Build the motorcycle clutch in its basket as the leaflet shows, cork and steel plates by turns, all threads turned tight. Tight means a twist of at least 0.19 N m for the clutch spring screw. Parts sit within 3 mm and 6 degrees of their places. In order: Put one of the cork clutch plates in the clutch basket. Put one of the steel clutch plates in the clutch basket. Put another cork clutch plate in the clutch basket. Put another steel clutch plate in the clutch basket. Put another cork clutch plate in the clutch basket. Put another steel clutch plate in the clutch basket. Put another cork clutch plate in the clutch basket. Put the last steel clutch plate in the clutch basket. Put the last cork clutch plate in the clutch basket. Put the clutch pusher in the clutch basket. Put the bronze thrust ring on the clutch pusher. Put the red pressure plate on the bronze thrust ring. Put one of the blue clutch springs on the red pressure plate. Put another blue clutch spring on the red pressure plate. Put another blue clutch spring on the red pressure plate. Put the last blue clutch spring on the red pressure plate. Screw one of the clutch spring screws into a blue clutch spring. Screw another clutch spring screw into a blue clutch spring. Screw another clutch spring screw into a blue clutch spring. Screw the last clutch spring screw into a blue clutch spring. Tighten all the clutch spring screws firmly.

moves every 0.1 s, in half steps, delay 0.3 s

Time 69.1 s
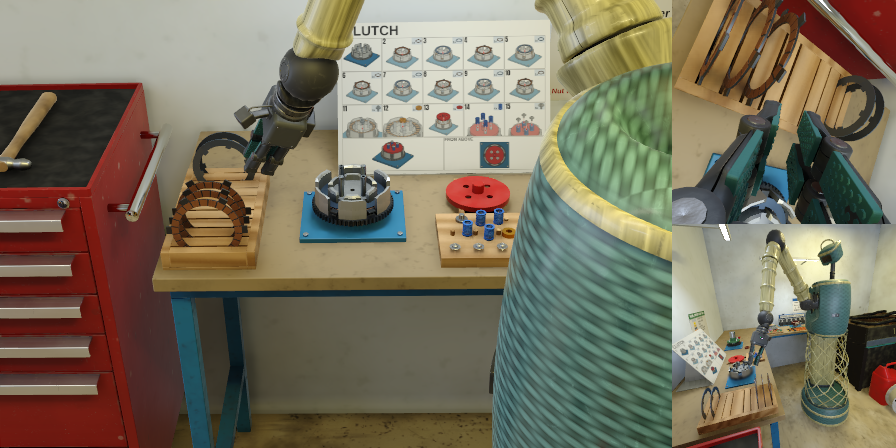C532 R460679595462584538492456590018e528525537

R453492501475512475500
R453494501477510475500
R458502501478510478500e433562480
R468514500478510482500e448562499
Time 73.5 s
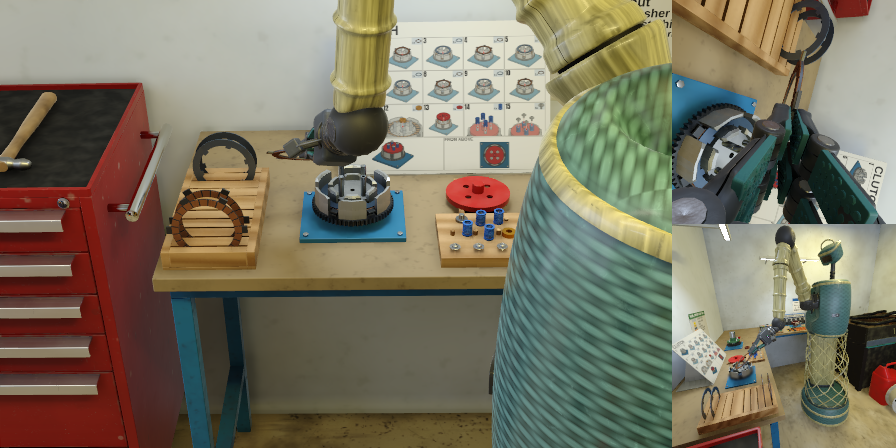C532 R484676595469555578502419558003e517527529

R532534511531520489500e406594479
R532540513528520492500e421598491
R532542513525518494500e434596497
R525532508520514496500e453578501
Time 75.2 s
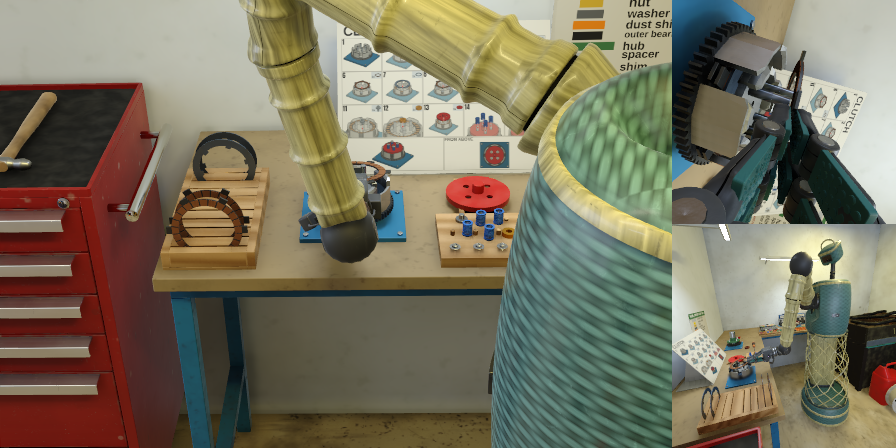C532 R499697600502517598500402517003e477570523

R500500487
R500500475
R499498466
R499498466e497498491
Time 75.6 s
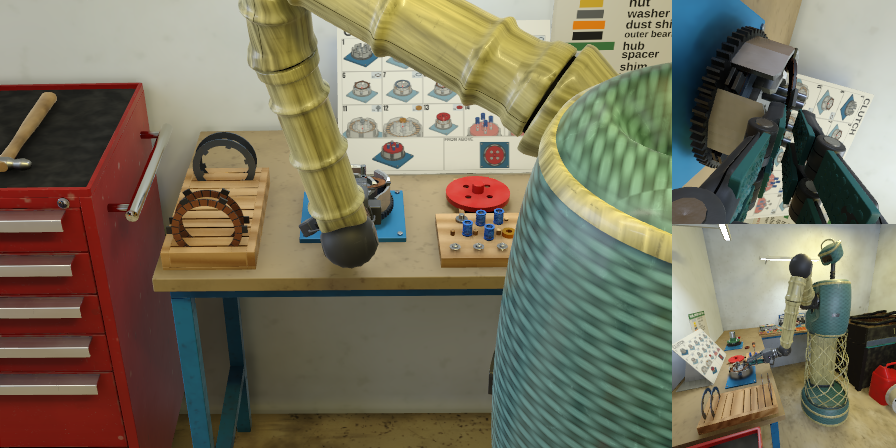C532 R499699600502519598500402519010e477572524

R498498480
R499500496
hold
hold
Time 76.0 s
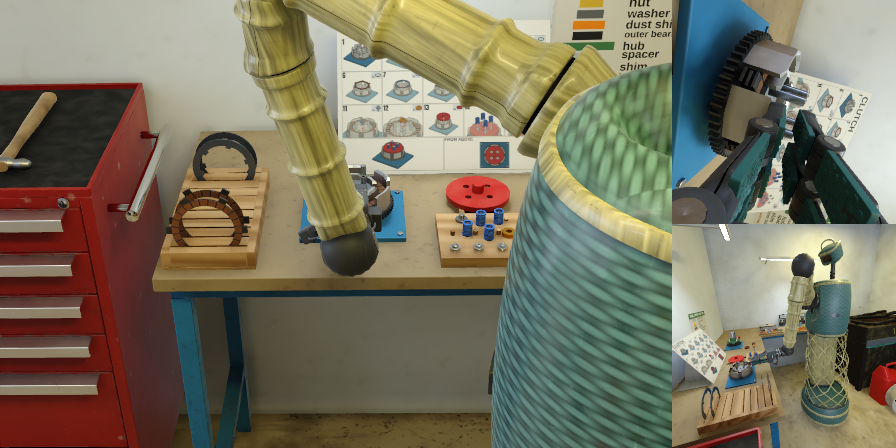C532 R499699594502519598500402519010e476571521

R491480495491500501508
R481462494481498500500
R471452499474496502500
R464454507471494505500
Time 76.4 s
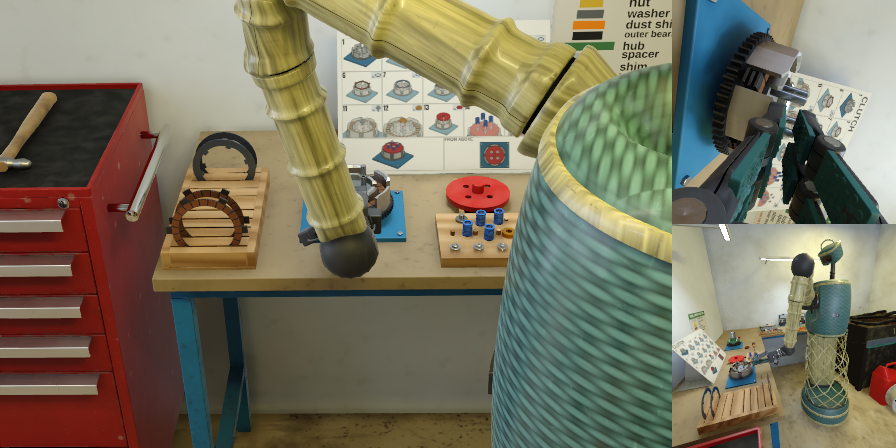C532 R499699593502519598500402519010e476571521

R457466522469488511500
R453480533470482513500e591426549
R453486539472480514500e596442561
R454486537472480516500e599452563
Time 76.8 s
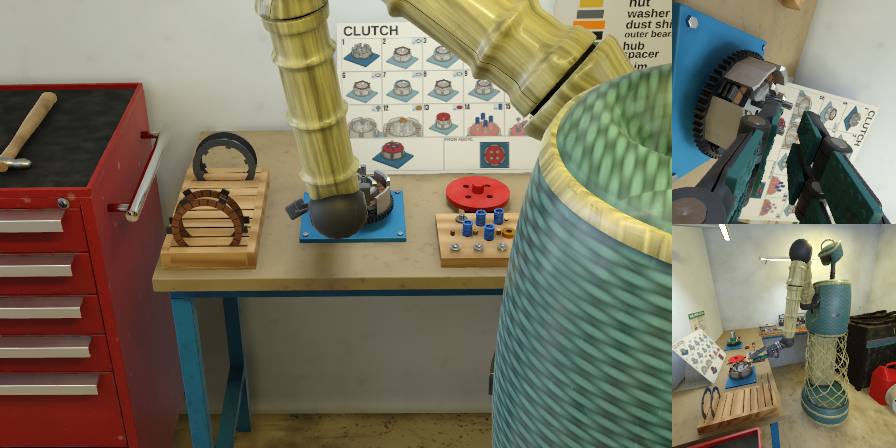C532 R493690593499536593501407536018e487551520

R452484537472480516500e605460564
R452484537472482514500e606468567
R451486540470484513500e600478561
R447488546467484510500
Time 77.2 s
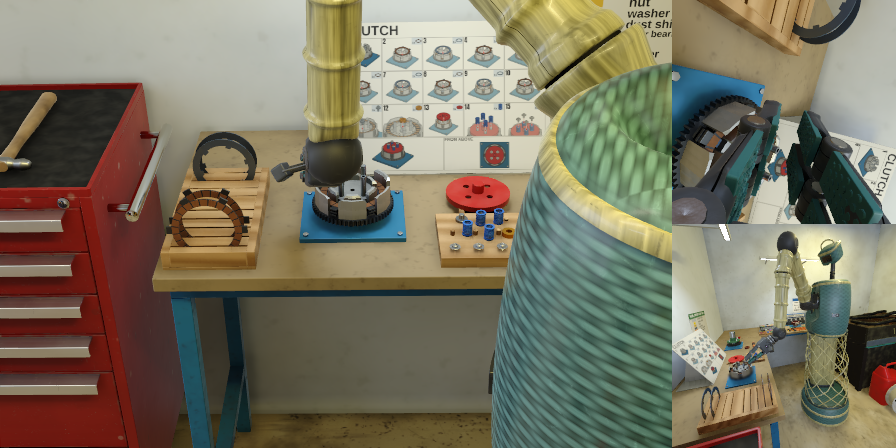C532 R484687600484552584503415553018e506537532

R444486547465488505500
R442484548465492503500
R440484547465494497500
R442486546465498491500
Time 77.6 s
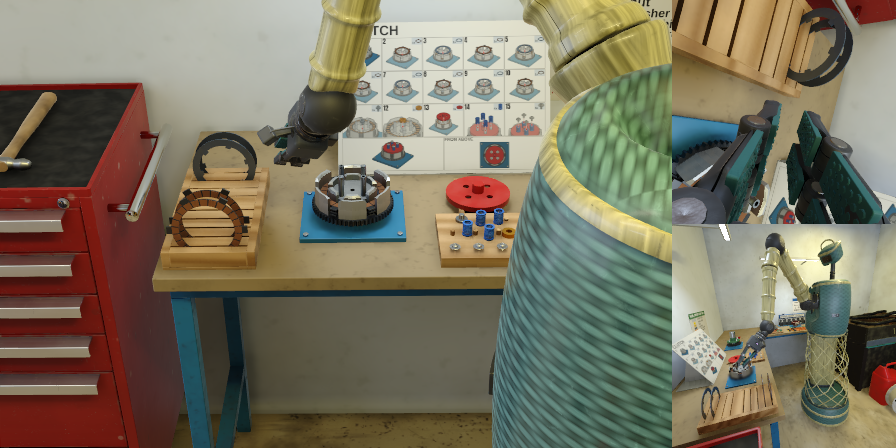C532 R471683610467568565503432573018e526532543

R446486543466502487500
R447488539470506484500
R451488539473506480500
R454490535473508479500
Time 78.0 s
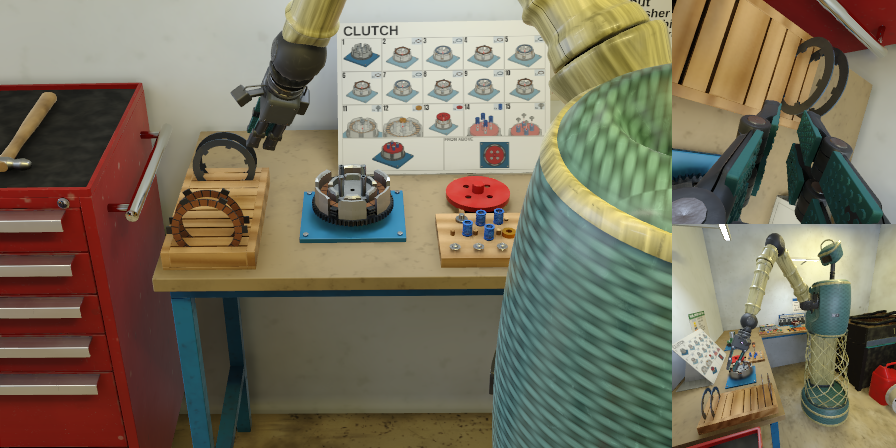C532 R459680621467584543498454589018e521534541

R456492536472508476500e417586489
R456496536474508477500e437594511
R458506530475506481500e462596532
R468516527476506484500
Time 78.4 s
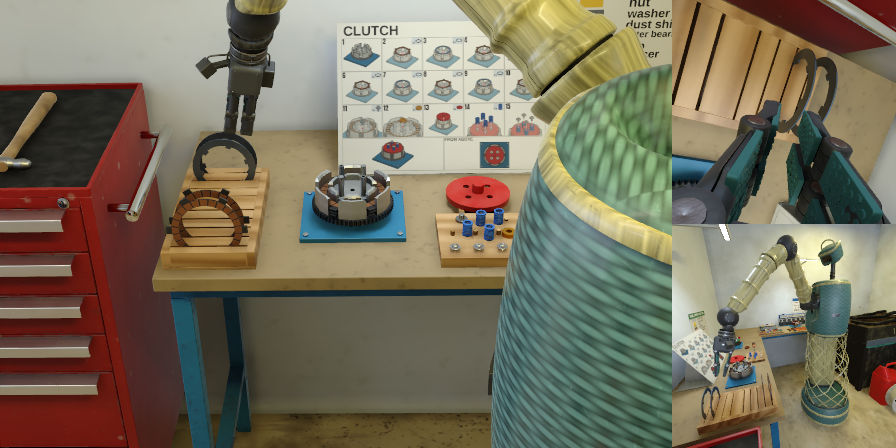C532 R449678629480594527497472596018e499546532

R482528517482504490500
R494534504491500497500
R501522498496500501500
hold
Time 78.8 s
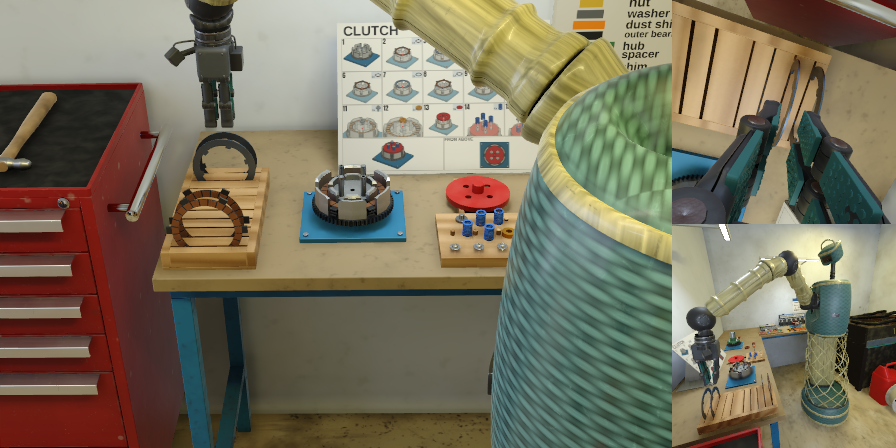C532 R439679637499600505500495600018e489568538

hold
hold
hold
hold
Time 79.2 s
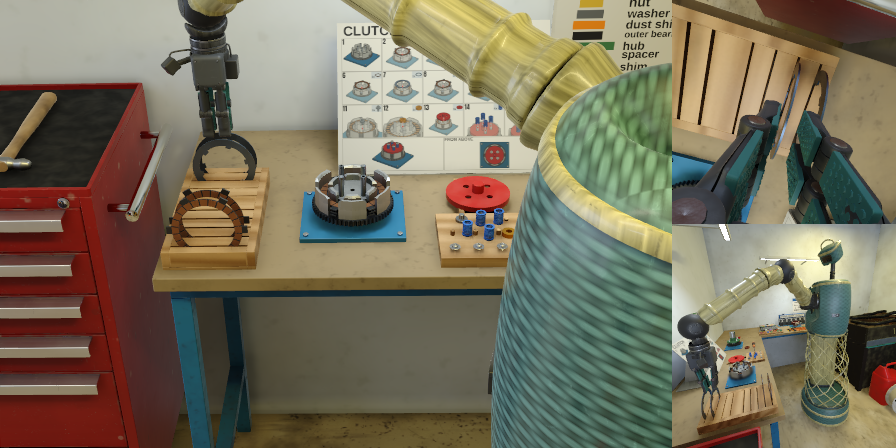C532 R438684638501600500501500600018e489574542

hold
hold
R501498498
hold
R501498498
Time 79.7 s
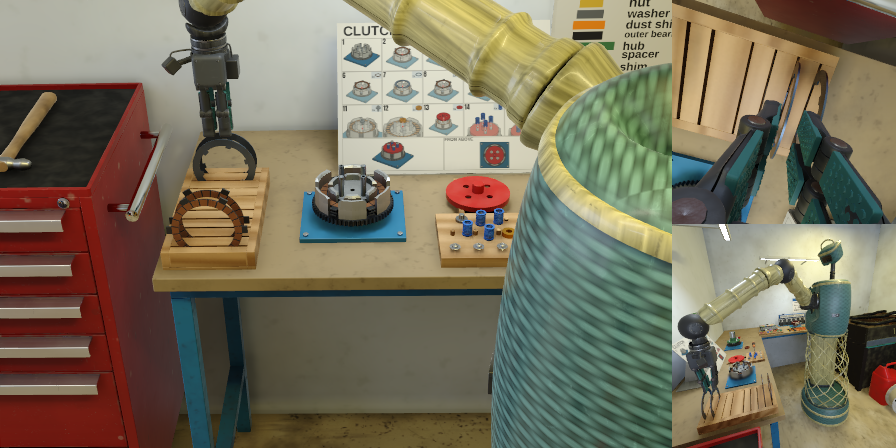C532 R438684638500600500501500600018e489574542

hold
R503506499
R504520499
R506530500
R504532499
R501522498
R499508497
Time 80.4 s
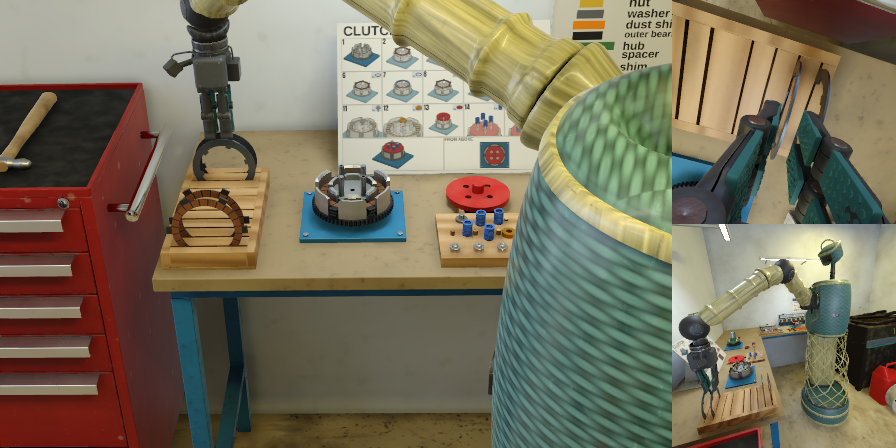C532 R439686638500600500501500600018e489575542

hold
R499498497500500500482
hold
hold
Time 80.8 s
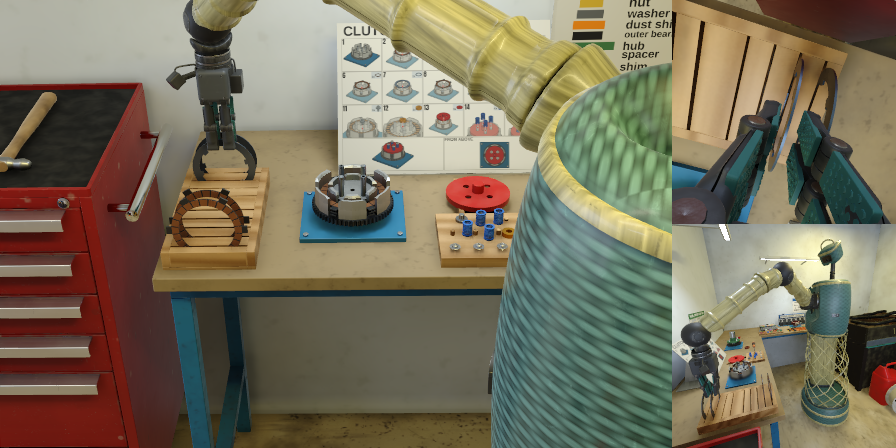C532 R439691639500600500501500600018e489577544

R501498498
R501494498
R501472498
R501446498502500501500e503468486
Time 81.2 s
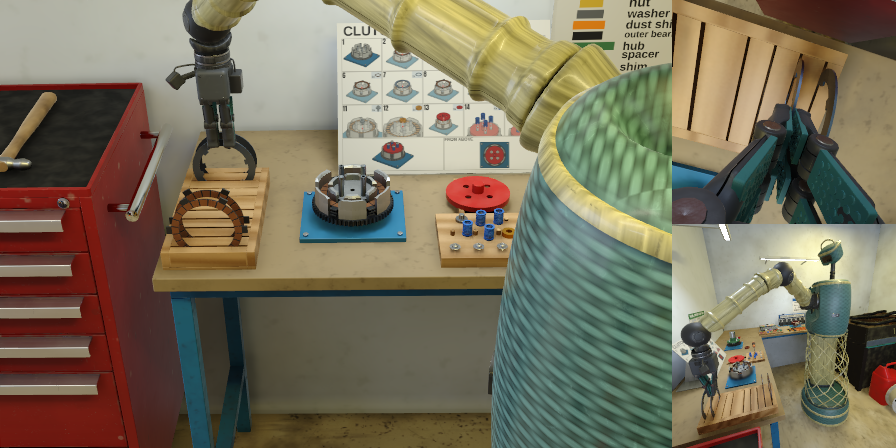C532 R439691639500600500501500600001e489578544

R509424492508498503500e504440474
R521414486513498504500e509414459
R537418478520496509500e517394442
R549432474528494511500
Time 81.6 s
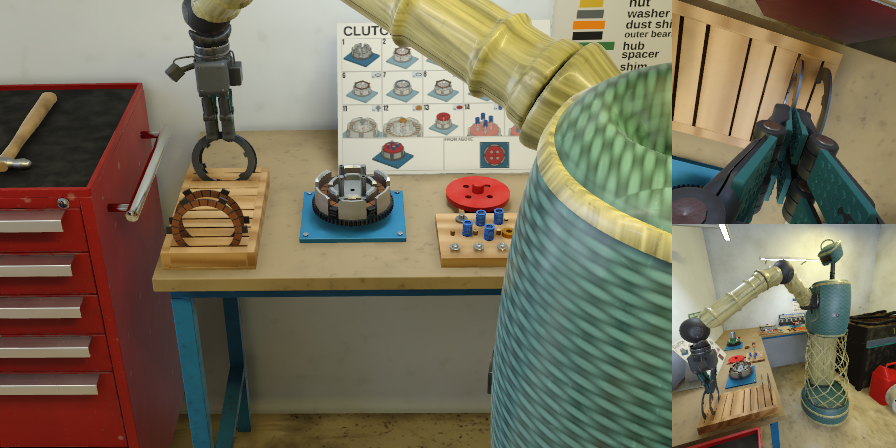C532 R439686639500600500501500600001e489574542

R556446472532494511500
R556460470532494511500
R559484467532492511500
R562504466532490511500
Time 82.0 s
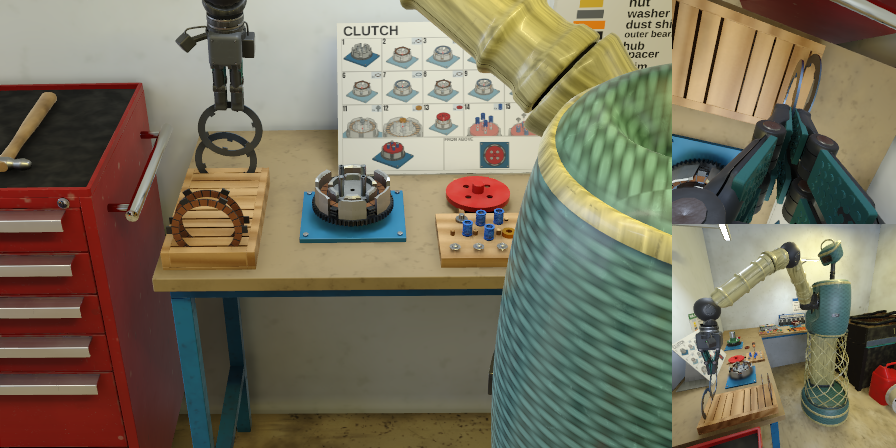C532 R447669635493598516498484599001e493551531

R564516465532492511500
R563522464532492511500
R561524463531492508500
R559524463532494506500
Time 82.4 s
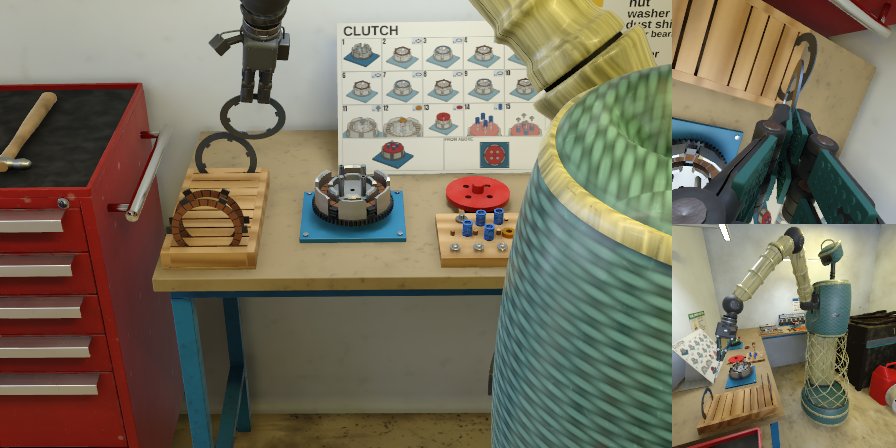C532 R460665628482590539495460591001e504532522

R556526464534496505500e556494546
R556526464537498504500e533508540
R554526465535500501500
R552528465536500499500
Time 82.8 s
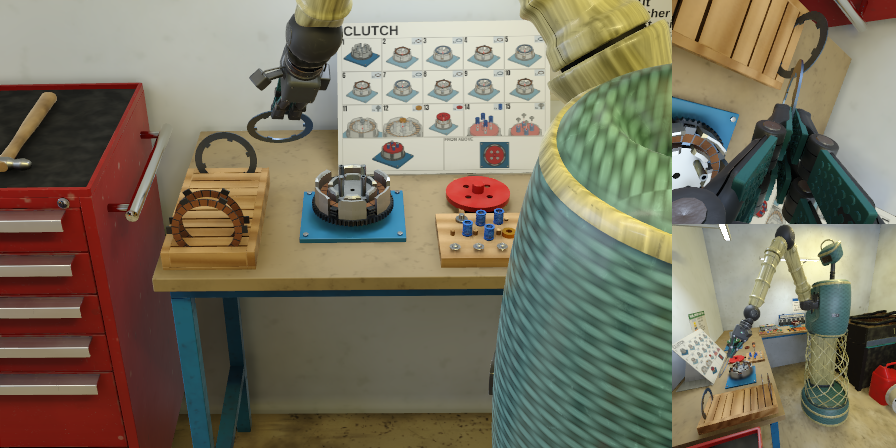C532 R473670620474577558493438578001e521524530

R547526465537502497500
R547526465537504497500e432556507
R549530468537504497500
R550538470536504499500
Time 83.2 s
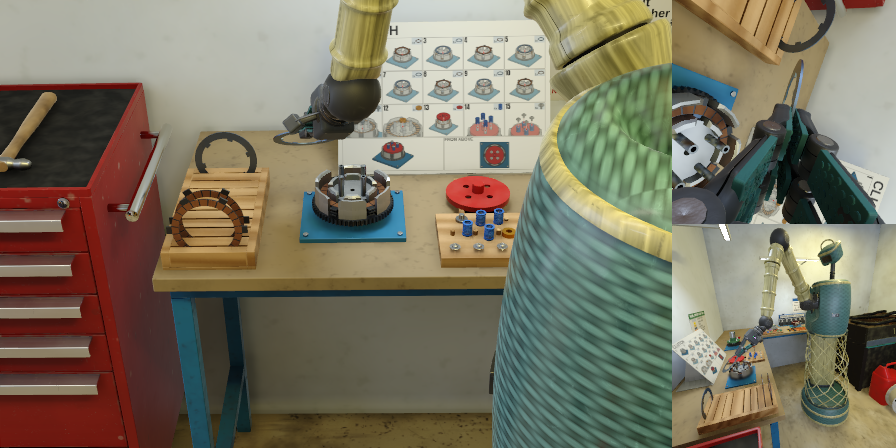C532 R485676612472558576494419559001e522528536

R544544475534502501500
R538544481532502500500e433608524
R532538487525504500500e452594524
R524528491518504502500
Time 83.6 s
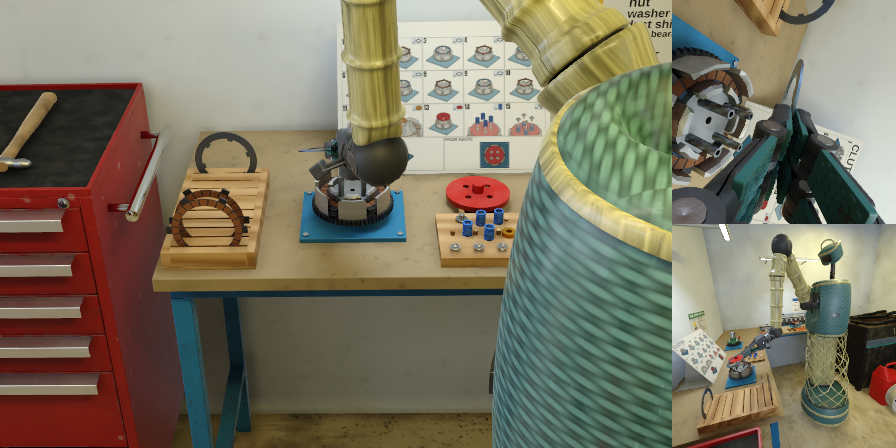C532 R496683604474536590494407535001e507542538

R512514496
R503504497
hold
hold
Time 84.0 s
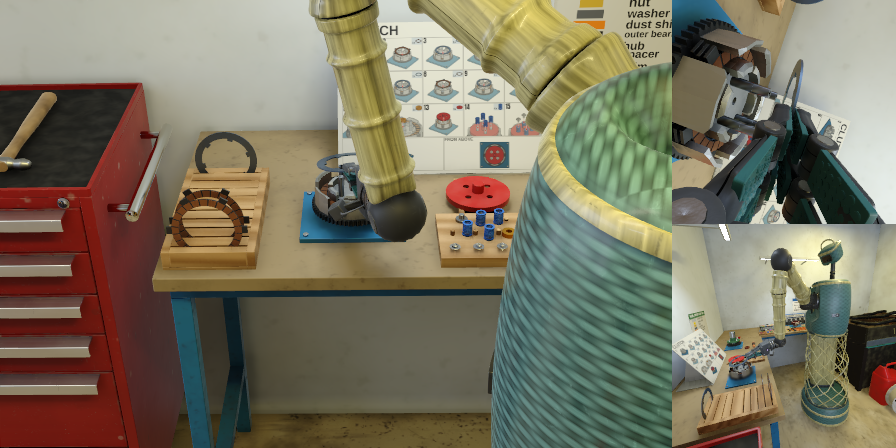C532 R502690601476520595495402519001e496562542

R500510500
R500522500
R500526500
R500524500
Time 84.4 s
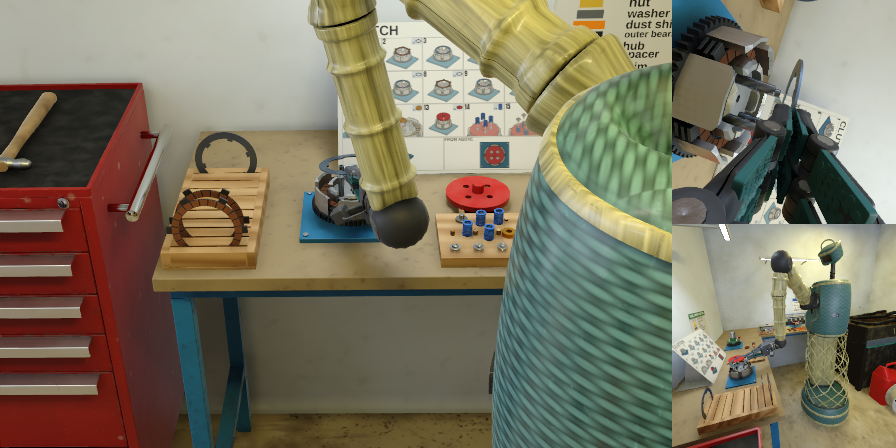C532 R503692601476517596496402517001e495563543

R501524498
R499520497500500500510
R499508497500500500504
R499496497
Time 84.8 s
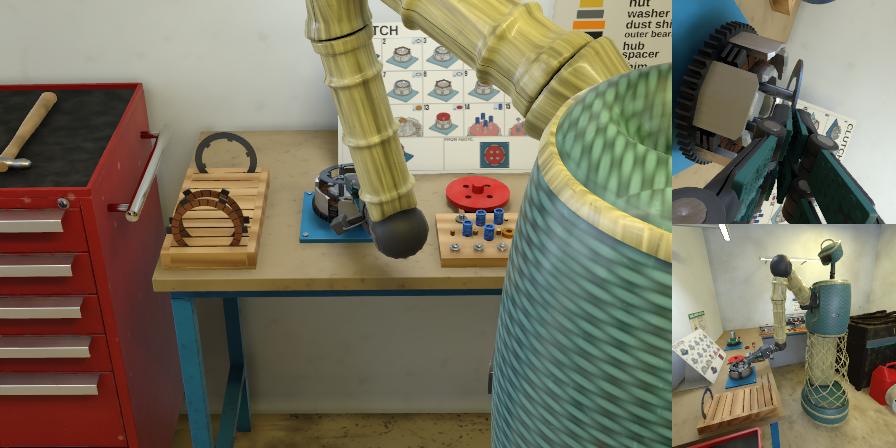C532 R503697601476517596496402517001e493569544

R502498488
R506498475e499502497
R508498469e498504499
R508498469e495504496
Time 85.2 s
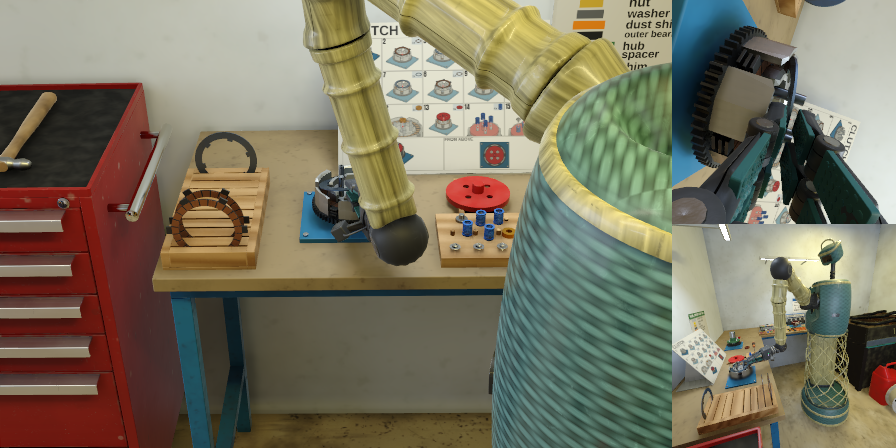C532 R503699600476517596496402517009e492571545

R504498480e495504496
Re500502500
hold
hold
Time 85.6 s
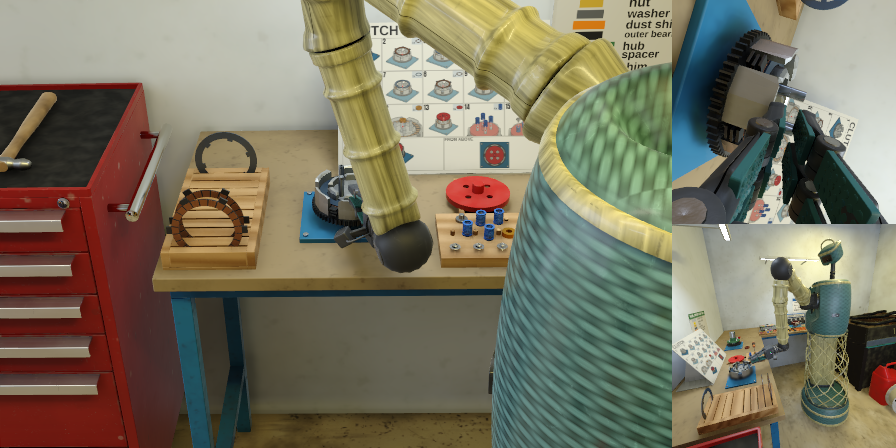C532 R505699594476517596496402517010e492572544

R491482497492502499508
R479464493482502498500
R470450490473500499500
R461452489468498502500
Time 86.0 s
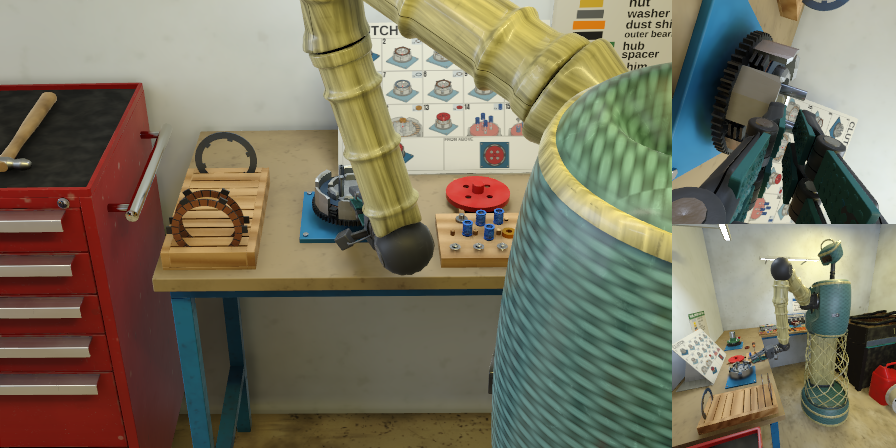C532 R505699594476517596496402517010e491572544

R454464493466492506500e578398492
R446478497468486508500e583422509
R446484499469484511500e585436516
R444482496468484513500e588446521
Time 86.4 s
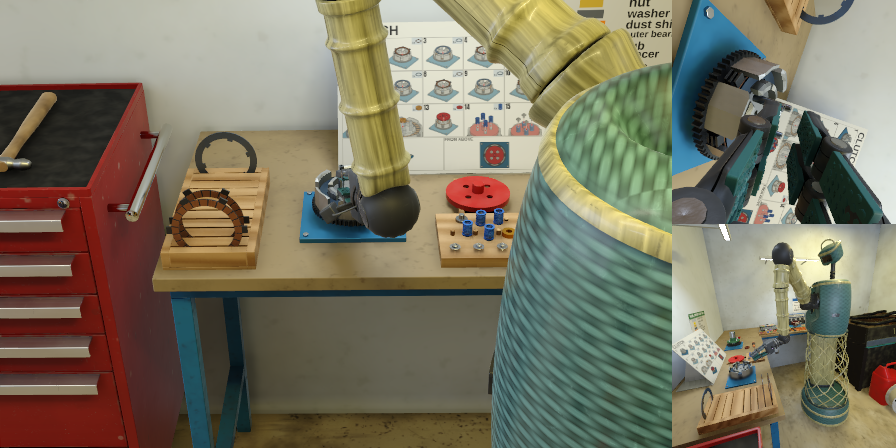C532 R498690592476535591496406535018e501550539

R443482494466484512500e591454524
R443482494467484510500e589462525
R442484496466488508500e578470520
R438484496463492503500e560474509
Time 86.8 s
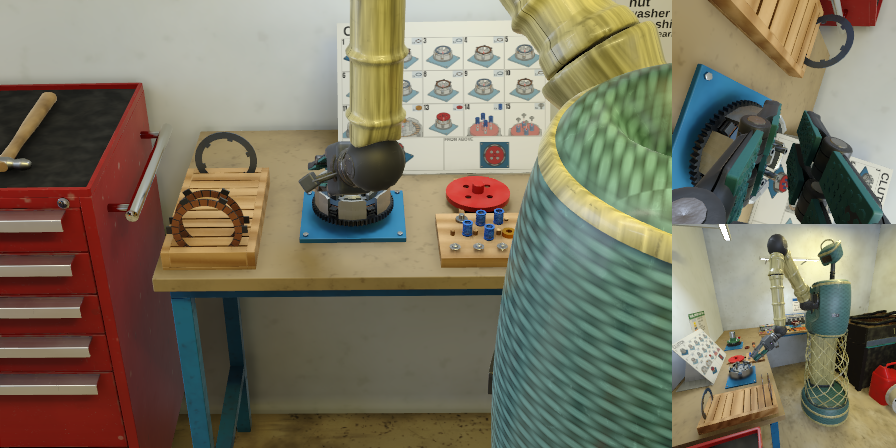C532 R486686592464553577497417556018e519535542

R434484495463494498500e530476491
R434482495464498494500e497478472
R439484494466502489500e461480451
R443486494467506485500e430484432
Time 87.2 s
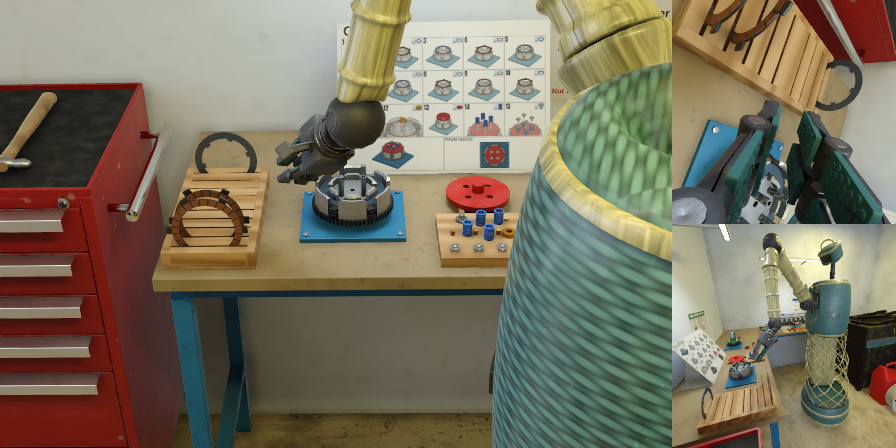C532 R475682591455566560496431572018e535528545

R445490494471508480500
R449490496473510479500
R451490494474512477500e387522403
R453490495475512475500e387536408
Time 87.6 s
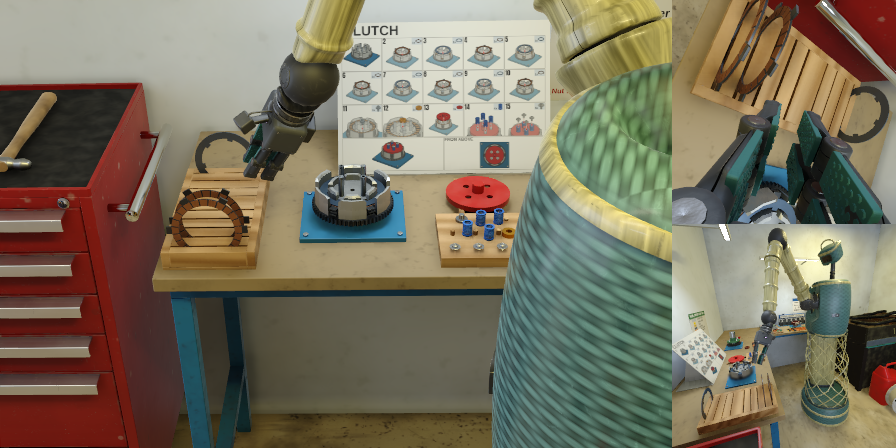C532 R460679590461584538492456589018e527524535

R453492495475512475500e400548427
R455494496476512477500e417554451
R459502497476510477500
R465514497477508480500
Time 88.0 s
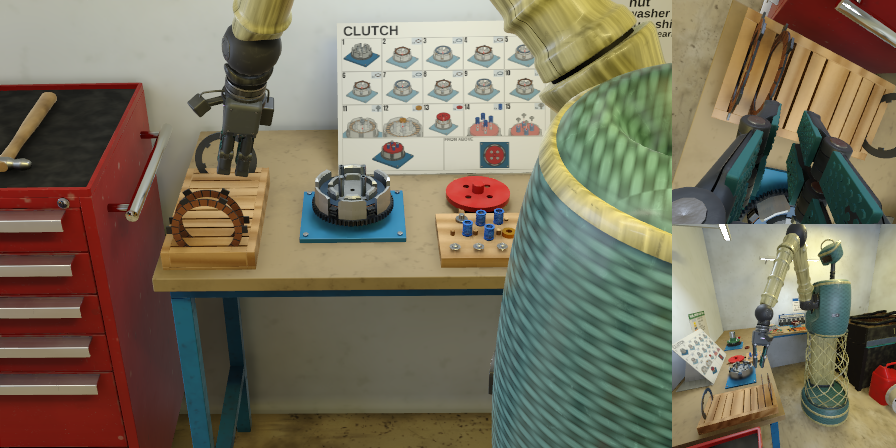C532 R449677589480595522494476597018e503528514

R480530497485506489500
R492536497491502497500
R501522498494500500500
R503506499498500499500
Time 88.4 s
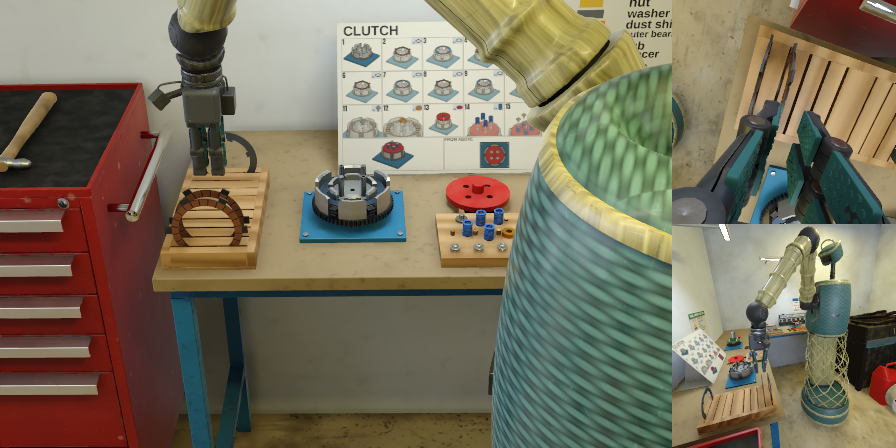C532 R440678589498600505499495600018e488540508

hold
hold
R496514499
R494528500
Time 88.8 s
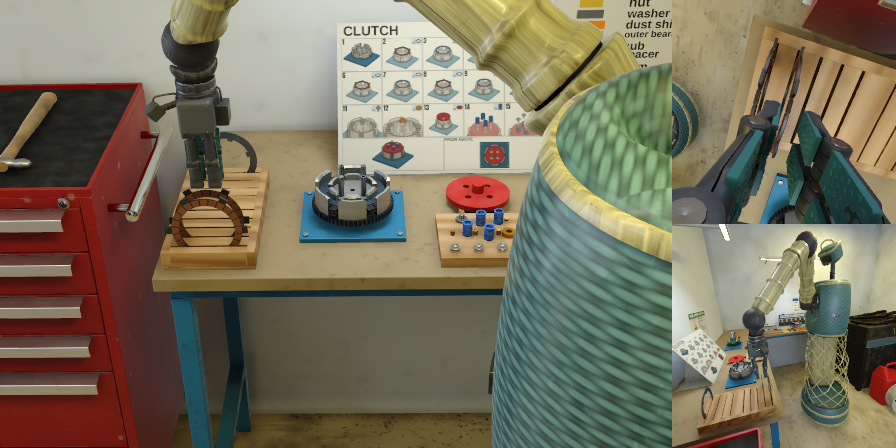C532 R439683589501600500500500600018e486545512

R494532500
R498526499
R501516498
hold
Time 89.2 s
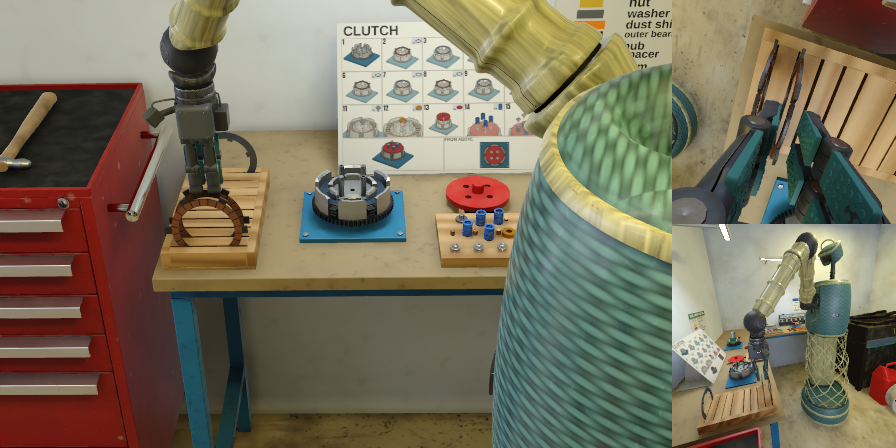C532 R438686588501600501500499600018e485547513

R501498498
R501498498500500500482
hold
hold
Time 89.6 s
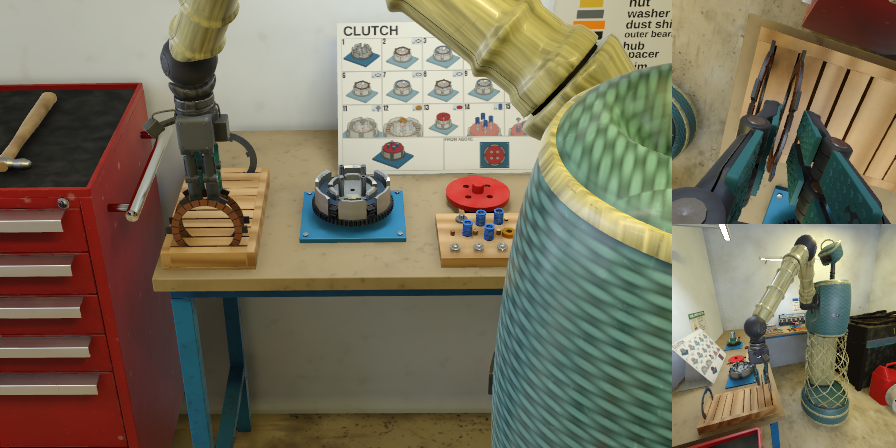C532 R438690589501600501500499600018e484549514

hold
R501494498
R501472498
R501446498501500503500e511468478
